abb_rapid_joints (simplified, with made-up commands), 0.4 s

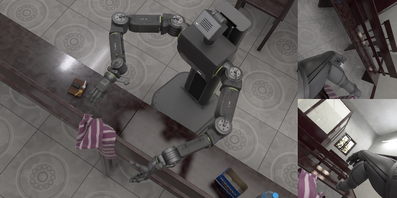R joints 95 44 -84 98 24 -46 70, 689 -133 593, 70 15 -70, 69 15 71, 64, tips 12 1 104, 18 77 106, 3 77 105, -11 78 102, -23 79 90. L joints 95 35 -81 51 90 -45 122, 788 235 571, 65 -75 -13, -43 -51 74, 81, tips 13 10 103, 18 -89 104, 3 -89 105, -11 -90 102, -24 -88 86. Torso joints 593. Camera 1048 469 2161, -32 -26 -91, -74 67 7
T_ROB_R: MoveAbsJ [94.8,44.3,-84.0,98.5,24.4,-45.6,69.9], v10, fine, tool0;
T_ROB_R: g_MoveTo 63.6;
T_ROB_R: Set_thumb [12.4,1.1,104.4];
T_ROB_R: Set_index [17.8,77.3,105.5];
T_ROB_R: Set_middle [3.3,77.3,105.1];
T_ROB_R: Set_ring [-10.6,77.7,102.3];
T_ROB_R: Set_little [-23.2,78.8,90.3];
T_ROB_L: MoveAbsJ [94.6,35.0,-81.2,51.2,90.5,-44.8,122.2], v10, fine, tool0;
T_ROB_L: g_MoveTo 80.6;
T_ROB_L: Set_thumb [12.7,10.3,103.3];
T_ROB_L: Set_index [17.7,-89.0,104.3];
T_ROB_L: Set_middle [3.3,-89.5,105.3];
T_ROB_L: Set_ring [-10.6,-90.1,102.1];
T_ROB_L: Set_little [-23.6,-87.9,85.7];
Set_torso [593.2];

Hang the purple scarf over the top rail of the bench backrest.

T_ROB_R: MoveAbsJ [96.6,52.5,-83.3,108.9,27.7,-48.3,69.2], v150, fine, tool0;
T_ROB_R: g_MoveTo 63.4;
T_ROB_R: Set_thumb [12.5,1.3,104.4];
T_ROB_R: Set_index [17.8,77.5,105.5];
T_ROB_R: Set_middle [3.3,77.5,105.1];
T_ROB_R: Set_ring [-10.5,77.9,102.3];
T_ROB_R: Set_little [-23.0,78.8,90.0];
T_ROB_L: MoveAbsJ [94.6,34.8,-81.2,50.8,90.5,-44.8,122.1], v10, fine, tool0;
